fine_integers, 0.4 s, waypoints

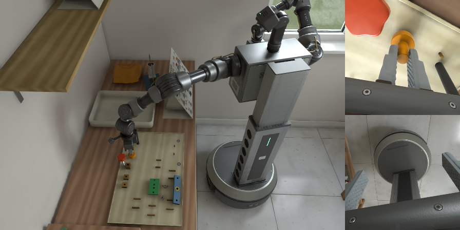R 377 -86 995, 0 0 -100, 0 -100 0, 110. L -136 818 871, 0 0 -100, 100 -4 0, 15. Base. Camera -1019 742 2063, 67 -12 -73, -20 -98 -2
37718,-8620,99463,31406,0,-1,11000,-13597,81780,87100,-22632,-21773,9,1538,0,0,0

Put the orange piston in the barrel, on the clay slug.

37734,-8668,99453,31412,-6,1,11000,-1359,85106,95472,-22548,-21901,-60,1257,0,-1,0
